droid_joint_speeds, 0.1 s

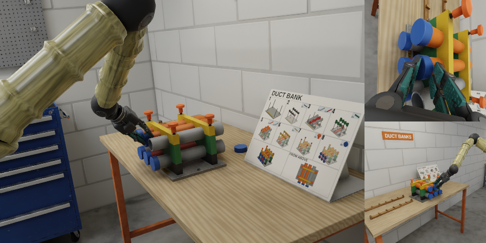R joints 137 35 33 122 55 51 54, 782 -213 153, 71 -11 -69, 46 -68 58, 29. Torso joints 565. Base. Camera -254 -975 526, 84 48 -25, 47 -88 -10

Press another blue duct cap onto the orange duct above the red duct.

[0.01, 0.01, 0.01, 0.00, 0.05, 0.04, 0.06, 0.65, 0.001, 0.000, 0.000, 0.00]
